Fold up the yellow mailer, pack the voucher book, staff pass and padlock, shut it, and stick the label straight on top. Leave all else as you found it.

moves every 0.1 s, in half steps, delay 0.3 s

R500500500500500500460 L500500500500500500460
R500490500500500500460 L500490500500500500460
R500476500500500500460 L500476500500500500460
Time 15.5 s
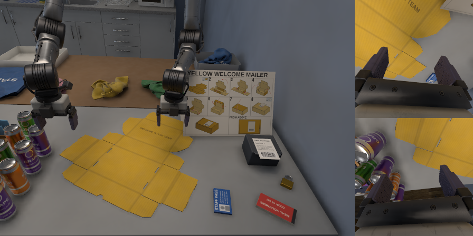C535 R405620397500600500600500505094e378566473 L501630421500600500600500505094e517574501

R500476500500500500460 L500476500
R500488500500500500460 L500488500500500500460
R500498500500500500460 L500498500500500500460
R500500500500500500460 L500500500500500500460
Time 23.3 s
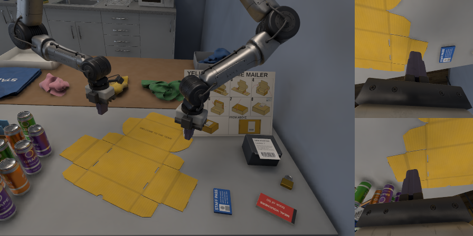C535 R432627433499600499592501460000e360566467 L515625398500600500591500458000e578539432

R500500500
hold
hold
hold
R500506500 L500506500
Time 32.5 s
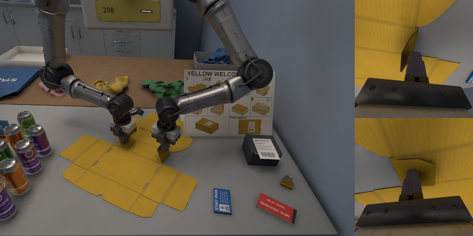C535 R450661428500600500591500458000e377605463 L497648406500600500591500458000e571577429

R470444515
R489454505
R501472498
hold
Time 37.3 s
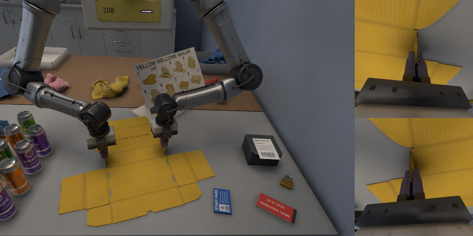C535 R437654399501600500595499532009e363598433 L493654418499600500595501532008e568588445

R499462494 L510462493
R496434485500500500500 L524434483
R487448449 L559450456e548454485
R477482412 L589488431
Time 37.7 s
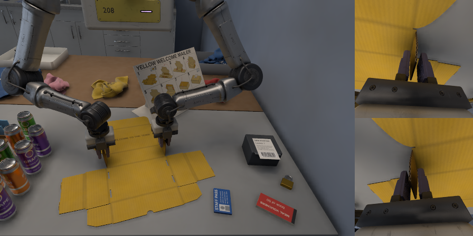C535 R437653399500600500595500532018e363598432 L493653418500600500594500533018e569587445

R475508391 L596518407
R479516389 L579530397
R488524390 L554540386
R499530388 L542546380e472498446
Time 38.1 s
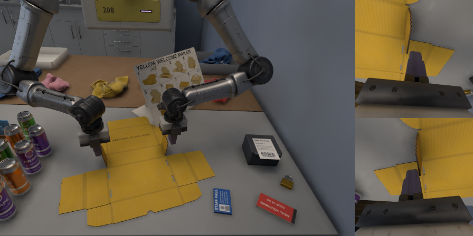C535 R434645390500600500595500532000e362595427 L504646410500600500594500533000e576580443

R509536388 L538548375
R511536388 L536544381
R512538391 L522528425
R511536399 L507512473
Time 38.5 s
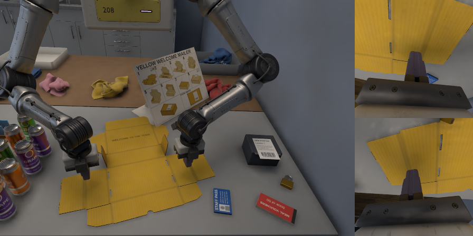C535 R432650367500600500595500532000e367593416 L517653388499600501594500533000e576577436

R507522439 L500502500
R504508478
hold
hold
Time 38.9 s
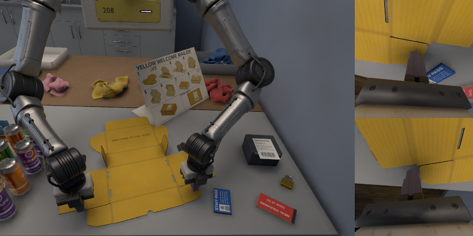C535 R434658345500600500595500532000e381590403 L522659371500600500594500533000e569578428

hold
hold
R496474546513508492534e463502518 L472486546500500500530
R493446593527514483500 L445472591
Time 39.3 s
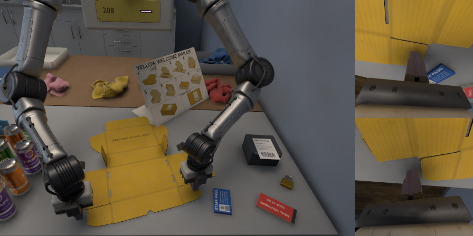C535 R434659342500600500595500532000e384590402 L522659371500600500594500533000e569578428

R486432623535518478500 L429466619500502500500
R488432624535518478500 L431466618e513512537
R497432618535520478500 L434462613e506514533
R499438618536520477500 L433462612e497520532
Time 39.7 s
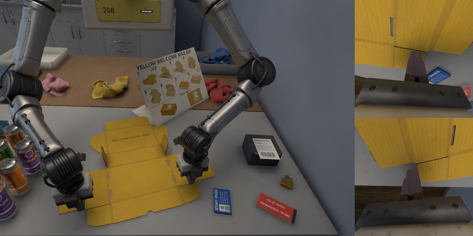C535 R434653350506600508596492527000e377590405 L517656379500600500594500533000e571579432

R506452622536520477500 L429464616e487526532
R515464624536520477500 L435468608e482528529
R529478624536520477500 L458478569
R540490622537520475500 L485492524
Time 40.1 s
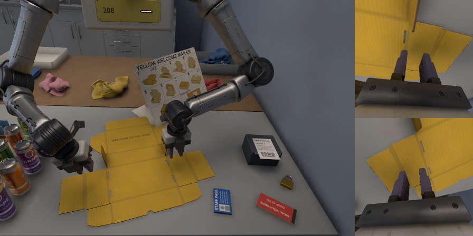C535 R433638377526591531595470507033e362594423 L501648406500600500595500532030e572583441

R551500625537520475500
R554506624537520475500
R552510626536520477500
R552510623536520477500 L499500502
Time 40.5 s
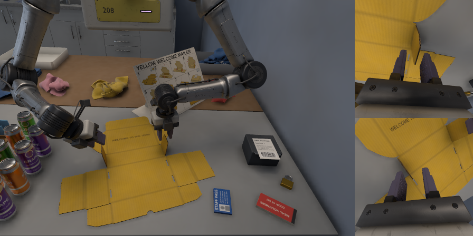C535 R438635400543578546590458488034e359597435 L493644418500600500595500532030e570586443

R553510622536520477500
R554512620535520476500
R558518615531518478500
R562528606527514483500
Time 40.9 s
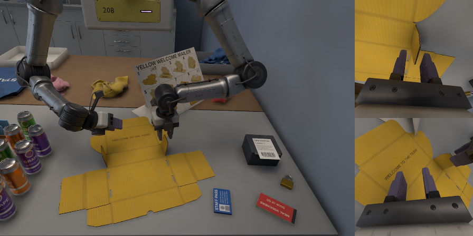C535 R450636428564553556577450461034e362601460 L494644418500600500595500532030e570586443

R574544590517508490500
R576554569e567512540
R551538539
R520514514
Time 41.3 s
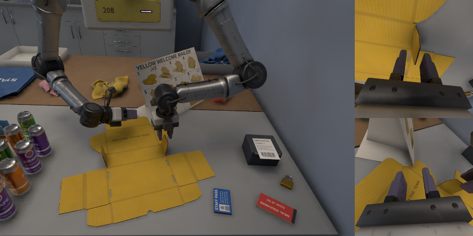C535 R462641451576531557564450441034e370601477 L493644418500600500595500532030e570586443

hold
L498500499
hold
hold
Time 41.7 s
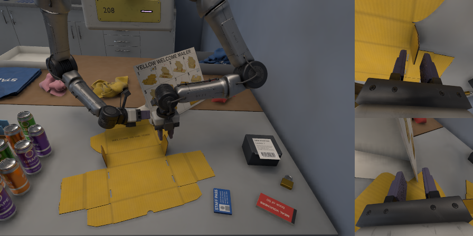C535 R471647458577529557563450441034e377603480 L494644418500600500595500532030e570586443

hold
L502500501
L502500501
hold
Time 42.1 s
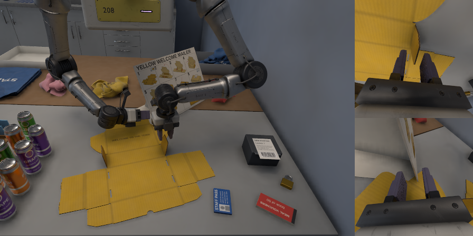C535 R471647458577530557563450441034e377603480 L494644418500600500595500532030e570586443

hold
hold
R523508516 L500524500
R546516533500500500466 L500546500500500500470
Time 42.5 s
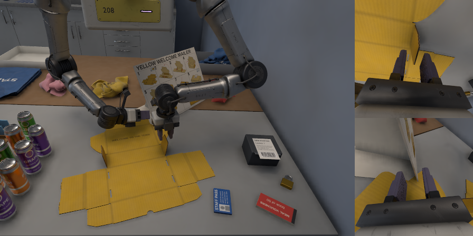C535 R471647458577530557563450441034e377603479 L494644418500600500595500532030e571585443

R554518541 L500560503
R543514533 L500558503
R524508517 L500538500
R508504506 L501514498
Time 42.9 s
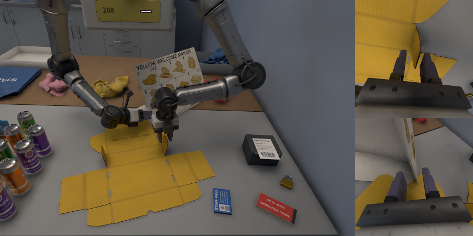C535 R477649462577530557563450441034e382603481 L494650418500600500595500532030e569587445

hold
L500500500
hold
hold
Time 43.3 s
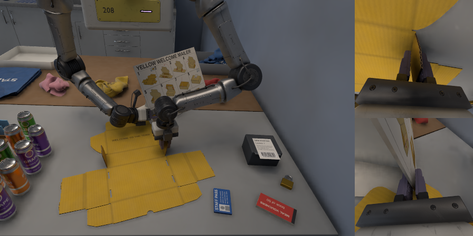C535 R481651466577530557563450441003e385604482 L494657418500600500595500532007e568589446

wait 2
R498500506500504500500
R501500513500508500500
R500500520502510501500
R503502524502512501500
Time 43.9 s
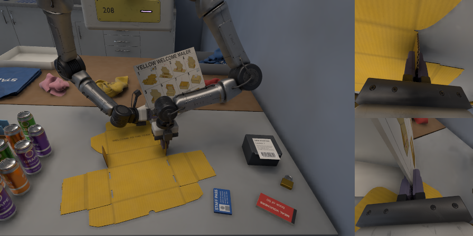C535 R481651466577530557563450441003e385604482 L493657418499600500594501533002e568589446

R501502526502512501500
R502502528500512503500
R500502532500512503500
R502504536502512504500
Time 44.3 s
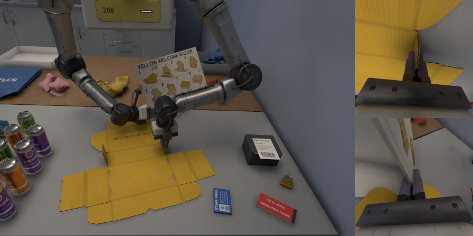C535 R482651468579529554560449439003e385602486 L493657420499600502595501531002e568589446

R499506539502514504500
R500506542503514502500
R498506540
hold
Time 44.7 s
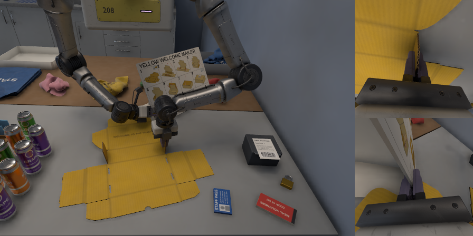C535 R483650470582529550557448436003e384601489 L493657421499600504596500529002e568589446

hold
hold
hold
hold
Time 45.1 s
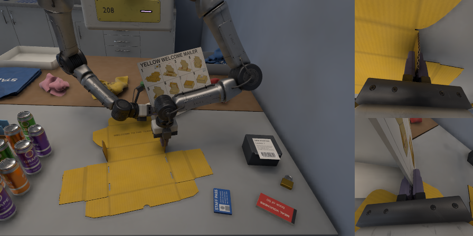C535 R483650471584529546555448434003e384600491 L493656421499600504596500529003e568589446

hold
R499508529506506502500
R501508523506510502500
R503508520506518502500
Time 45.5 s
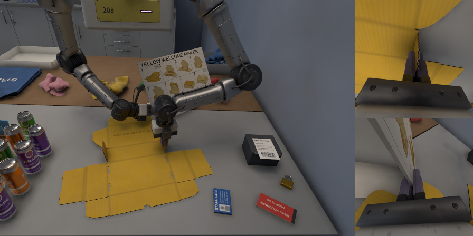C535 R483650471584530546555448434003e384600492 L493656421499600504596500529002e568589446

R506506519504524501500
R507506517503530502500
R507506517502534504500
R510506517502536504500
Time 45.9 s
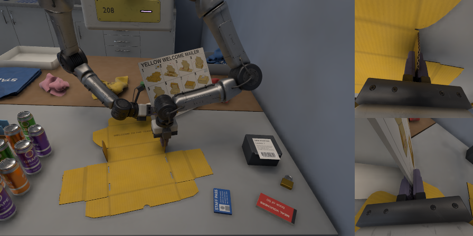C535 R484650471587529540550448430004e384599494 L493657421499600504596500528002e568589446

R510506517503536502500
R510506517503534502500
R507506517503530502500 L506504475
R507506517502522501500
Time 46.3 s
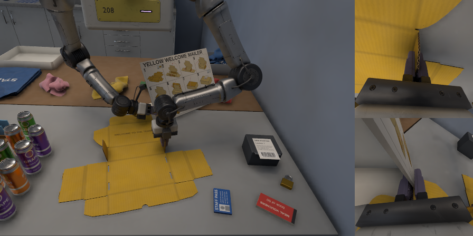C535 R485650471593529524536449422009e386596502 L493657421499600504596500527003e568588445

hold
hold
hold
R502504514503490500511 L504504488491496499500
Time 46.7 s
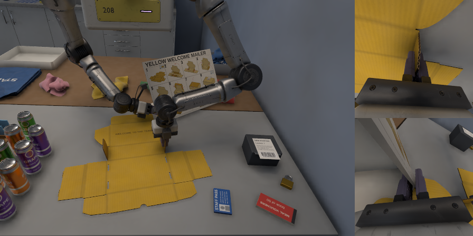C535 R486650471595529514528449419011e388593506 L493657421499600504596500527003e568588445

R506504509503472500500 L503504500491506499500
R507502510503462500500 L502504501
R508500513506462495500
R505490521516468482500 L501502498502498501500
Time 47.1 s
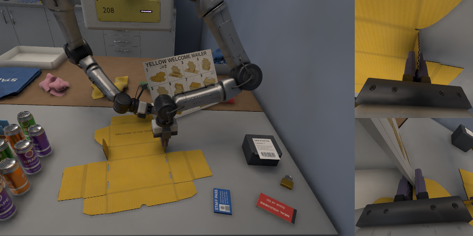C535 R486651471593531520534449421008e387594505 L493657421500600501597500525002e568588445

R506480526525474469495
R514482525521482474500
R520492514510490485500
R516498512
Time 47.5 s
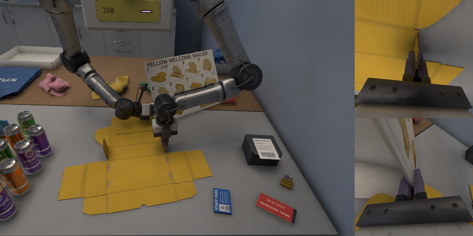C535 R488650474586524544550450429011e387600494 L493657421500600499597500523002e568589446

hold
hold
hold
R480502503502498501500 L486502495502498501500e489502487
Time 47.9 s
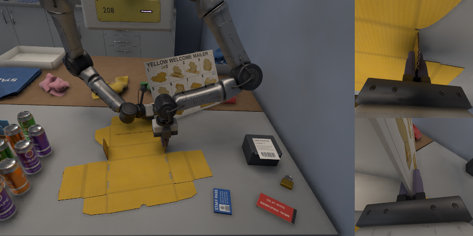C535 R491648476585512551549449429003e391602490 L493657421500600499597500523002e568588446

R462502502502494501500 L473502490502494501500
R438502497503492502500 L452502481502492501500
R426504494502492504500 L443502474500490500500
R427504495e453490503 L446502469499490502500
R438504497502500504500 L456502469497488500500
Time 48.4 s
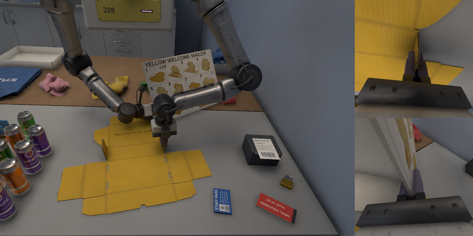C535 R487648475584512552550449430003e386601489 L490657421500600500597500526002e564590444

R458504504502512504500 L472502470497488500500
R471504506502522504500 L484502471496488499500
R484506506504532505500 L497504473494484498500
R492508504505540503500 L505504476492482497500
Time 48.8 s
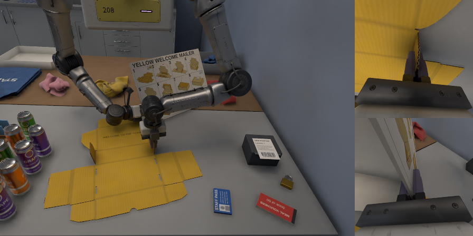C535 R475647472583512555552448432003e380600489 L481657418500600502596499529002e557593441

R499506504505544503500 L509504477492480497500
R502506504503546502500 L513504478
R507506505503548502500 L513504478492482497500
R509506504505546503500 L515504479
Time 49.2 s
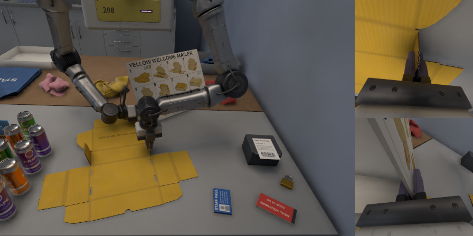C535 R472647471588512546545448427006e377598493 L478657417499600503595500531003e554594440

R509504509503536502500 L515504479493484495500
R503504510
hold
hold
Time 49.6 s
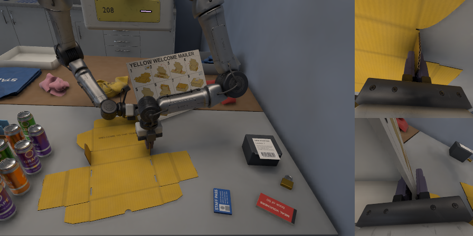C535 R473648470595513528530449420013e379595501 L478657417498600503594501533004e555594441

hold
R499502512504516498500
hold
R501502513
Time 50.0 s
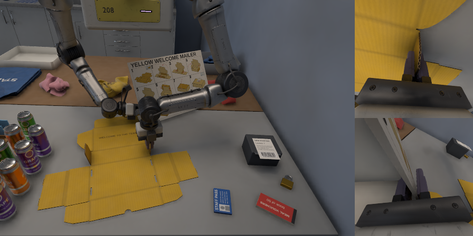C535 R474648469596514524527449419013e380594503 L478656417498600503594501534004e555594441

hold
hold
hold
hold
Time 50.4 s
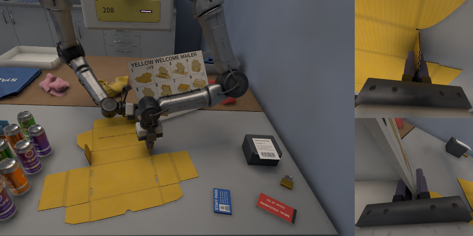C535 R473648469596515522527449419013e379593503 L478656417498600503594501534004e555594441

hold
hold
hold
hold
hold
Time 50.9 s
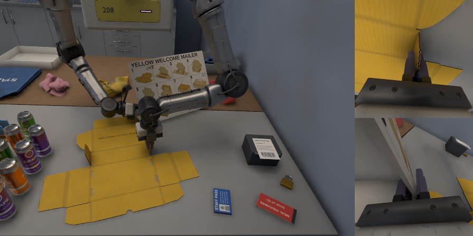C535 R473648469596515521526448418012e379593503 L478657416498600503594501534003e555594441

hold
hold
hold
hold
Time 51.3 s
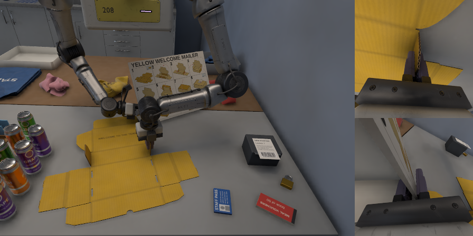C535 R473648469596516521526448418012e379593504 L478657416498600503594501534003e555594441

hold
hold
hold
hold
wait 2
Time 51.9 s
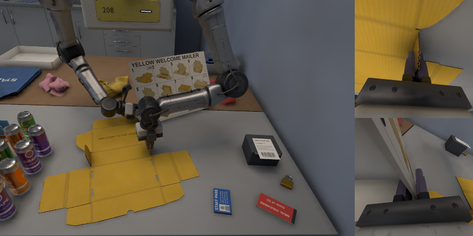C535 R473648469596516521526448419011e379593504 L478657416498600503594501534003e555594441

hold
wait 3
R503500512507486493500 L506504492492496497513
R502500511506466495500 L500504500492504497500
R500502507507466493500 L499506502495502497500e496500495
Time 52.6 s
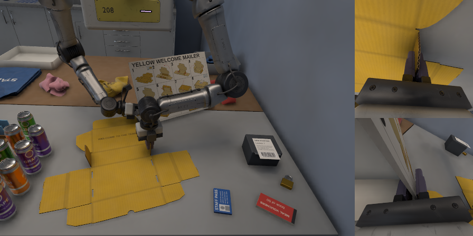C535 R473648469597517520526448419011e379593504 L478657416498600503594501534003e555594441

R497502508510480493500 L499508504498496499495
R497498505507490493500 L500520510
L500532510
L500528507
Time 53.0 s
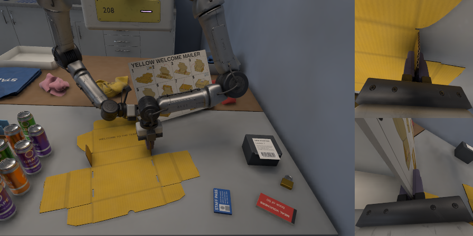C535 R473648470590516540542449425002e377597495 L478657417500600500595500531013e555594441

R499500504505494496500 L491524506
hold
hold
hold
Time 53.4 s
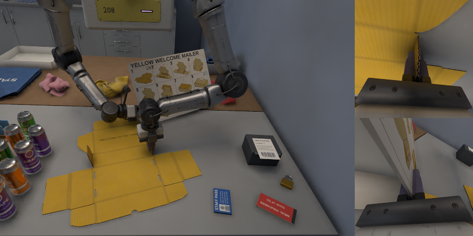C535 R473648470591514540541449424002e377597495 L479660418501600499594499533003e554595442

hold
R500500507505502496500 L498510496
R503500510505508496500 L503508490502500504500
R502502514505512496500 L504508483500496503500
R501504516506514495500 L506508477
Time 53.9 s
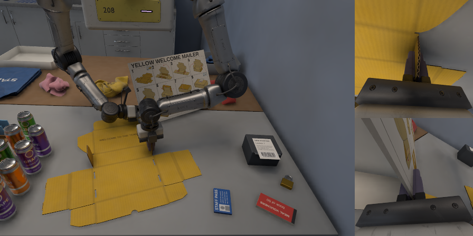C535 R473648470590515541542449425003e378597494 L479660418501600499594499533002e554595442

R498506516506514495500 L507508473497492500500
R499506519506516495500 L507508470
hold
hold
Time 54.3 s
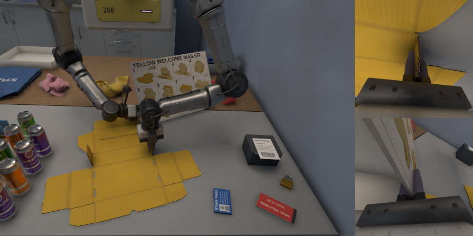C535 R474648470591516538541449424003e378597496 L480660417500600501595500533002e555594442

hold
hold
hold
hold
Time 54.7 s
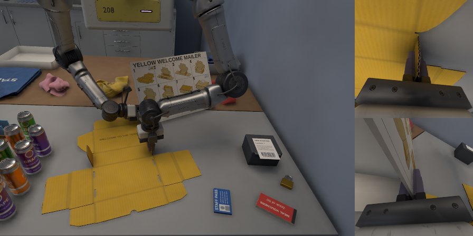C535 R474648470592515536538449423004e378597496 L479660417500600503594499533002e555594441

hold
hold
hold
hold
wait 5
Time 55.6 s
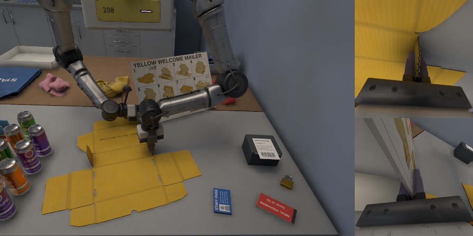C535 R474648470592516535538449423003e378596497 L479660417500600503594499534002e555594441

hold
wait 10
R499506522
hold
hold
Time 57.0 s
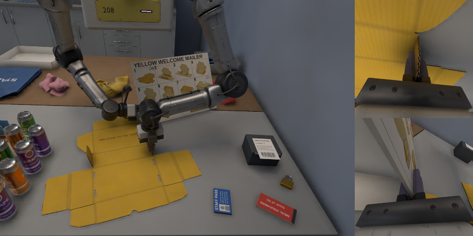C535 R474648470592516534538449423003e378596497 L479660417500600503594499534002e555594442

hold
hold
hold
hold
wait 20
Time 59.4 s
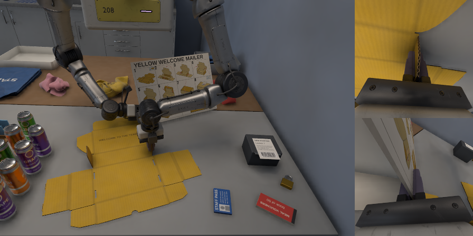C535 R474648469593517533537449423003e378596498 L479660417500600503594499534002e555595442

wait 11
R501506526507506493500 L510510468493496500500
R502508528507510493500 L511512464493494500500
R503510530507512493500 L512512459
R504510532507514493500 L511514457491492499500
L511514457
hold
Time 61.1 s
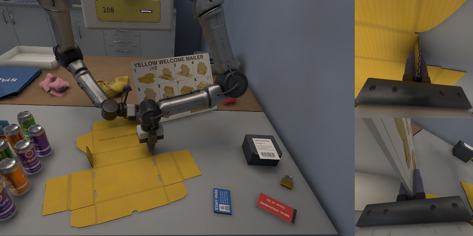C535 R474648469593516532536449422003e378596498 L479660417499600504594499534002e555594442

R503512534
hold
hold
hold
hold
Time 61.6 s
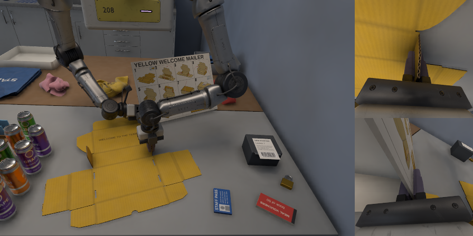C535 R474648469594515530534448421004e379595499 L480660416500600503594499534002e554594441

L510512463
hold
hold
hold
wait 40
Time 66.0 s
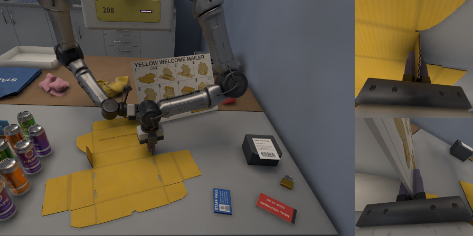C535 R474648470594516530533448421004e379595499 L480660416500600503594499535002e555594441

hold
hold
hold
hold
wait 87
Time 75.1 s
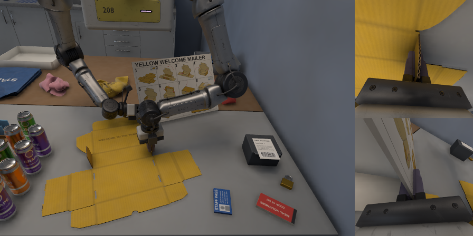C535 R474648470594516529533448421003e379595500 L480660416500600503594499535002e554594441

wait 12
R504512532507510493500 L512512462493492500500
R504512535507514493500 L512512459
L512512459493490500500
hold
hold
hold
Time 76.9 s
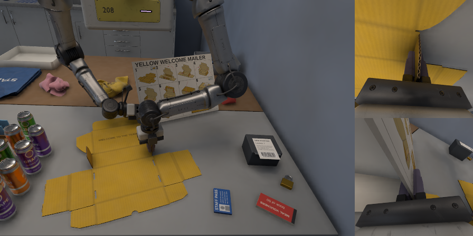C535 R475648470595515527531448420004e379595500 L480660416500600503594499535003e554594441

hold
hold
hold
hold
R500514534508508496500
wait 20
